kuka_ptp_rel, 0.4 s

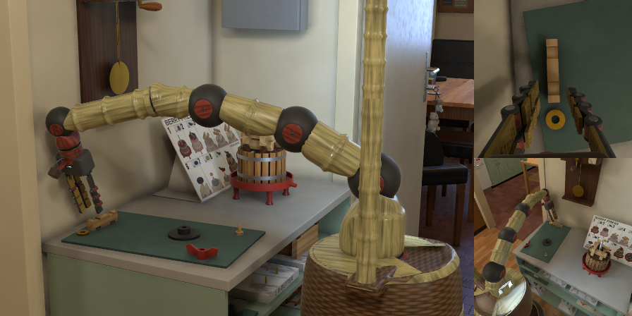R joints -17 60 6 37 -21 82 110, 829 145 84, 1 -37 -93, -100 -2 0, 40. Torso joints 75. Base. Camera -570 1663 715, 50 -83 -24, -86 -52 0

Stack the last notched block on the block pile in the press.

PTP_REL {A1 0.69, A2 0.50, A3 1.33, A4 0.85, A5 -0.21, A6 -2.31, A7 0.74}
GRIP(0.4)
